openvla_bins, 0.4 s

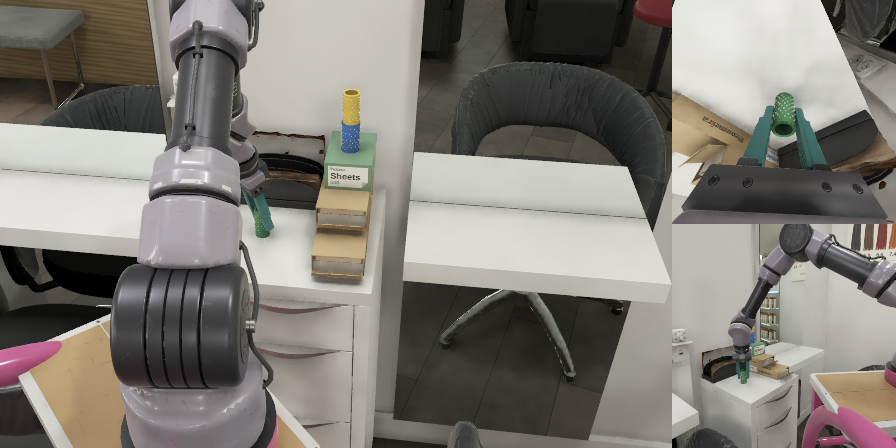R -147 -8 1482, 20 70 69, -61 -46 65, 29. Camera 875, 1 -82 -57

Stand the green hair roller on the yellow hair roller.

129 108 116 128 128 128 61
